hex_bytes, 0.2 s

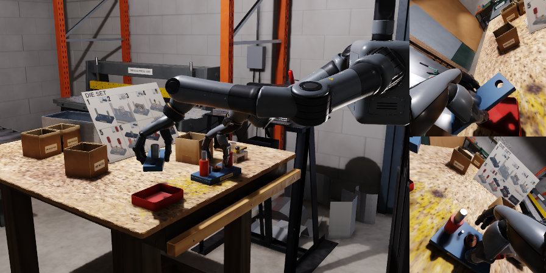R 38 429 1405, 0 100 -1, -75 1 66, 62, tips 17 7 124, 27 86 124, 6 86 124, -13 40 67. L -148 361 1193, 0 100 -1, 100 0 -2, 48, tips 17 -13 124, 26 -78 125, 6 -77 125, -15 -77 121. Base. Camera 499, 0 24 97, 100 0 0

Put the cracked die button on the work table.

8017FE812800800800592800800800800800800800800800800800800800800800800800800A83800800800800800800800800800800800800800800800
